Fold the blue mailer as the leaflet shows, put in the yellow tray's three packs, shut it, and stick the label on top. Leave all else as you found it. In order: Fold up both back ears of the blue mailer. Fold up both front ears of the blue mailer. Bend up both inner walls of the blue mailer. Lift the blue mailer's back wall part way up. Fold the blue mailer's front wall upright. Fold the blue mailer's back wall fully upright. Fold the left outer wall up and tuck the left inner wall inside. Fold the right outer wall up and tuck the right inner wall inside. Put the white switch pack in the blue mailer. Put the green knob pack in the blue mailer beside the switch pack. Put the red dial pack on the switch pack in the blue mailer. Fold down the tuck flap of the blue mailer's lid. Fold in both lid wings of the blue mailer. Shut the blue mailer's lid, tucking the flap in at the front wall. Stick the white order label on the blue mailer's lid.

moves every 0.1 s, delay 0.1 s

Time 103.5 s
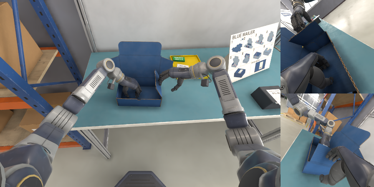C552 R532623359464593501410465525058t515510624i521581625m504584625r487585621l473583611e587610285 L486647361501600494400501493035t515478625i521427625m504428625r487427621l473426609e425604298 E500552

R479510502507486499500i500503500l500500499e494494512 Lm499488504
R480512502505489498500i500505500m500501500l499504498
R484513502503493498500i500506500
R490510502
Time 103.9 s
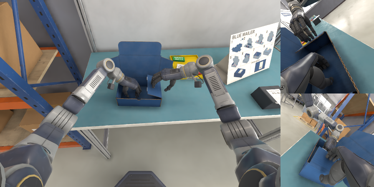C552 R524628360465594502407465507059t515510624i521585625m504583625r487585621l473583611e584608289 L486647361501600494400501493036t515478625i521427625m504428625r487427621l473426609e426604298 E500552

R497505501500499499500i500501500
R500502500i500498500
Rm500502501
Lm499487504
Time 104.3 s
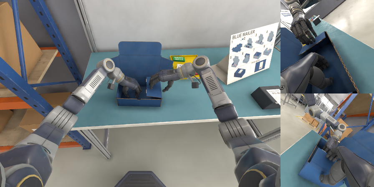C552 R523629360466594502406466506060t515510624i521585625m504584625r487585621l473583611e583608289 L486647361501600494400501493036t515478625i521427625m504428625r487427621l473426609e426604298 E500552

R498504501501500499500
R495508502501500497500t500501500i500499500m501500500r500499500l499505499 Lt498502500
R494510502502501495500t500504500i500498500m500499500r500497500l499501498
R496510502505501492500t500511500i500495500m500497500
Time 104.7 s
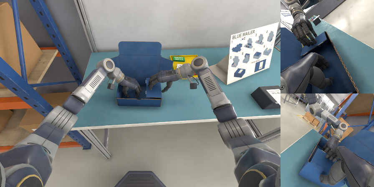C552 R522631360470595504405469506058t515511624i521584625m504584625r487584621l473586610e583608289 L486647361501600494400501493036t515478624i521427625m504428625r487427621l473426609e426604298 E500552

R497509502508501490500t501519498i500491499m500495499r500495500l500496499
R498509503510501488500t501516498l500496500
R498510503511501490500t501525495i499488499m500494499 Lt498502500m499486504
R497510504512501493500t500526494i499488499m500495499 Lt498502500
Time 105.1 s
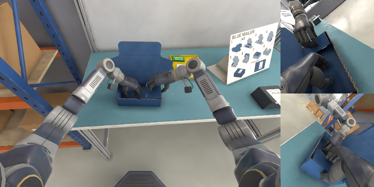C552 R522635362485597519401484504044t517519624i521576625m504579624r487579622l472581609e583610288 L486648362501600494400501493036t515479624i521427625m504428625r487427621l473426609e425604299 E500552

R497509504512501495500i500489499m500494500r500499500l500499500
R496509504513500497500t498515497i500495499r500494500l500495500
R496510505514500498500t499518496i500495499m500497500
R496510506514499499500t498514497i500498500m500499500e500511484 Lm500485504
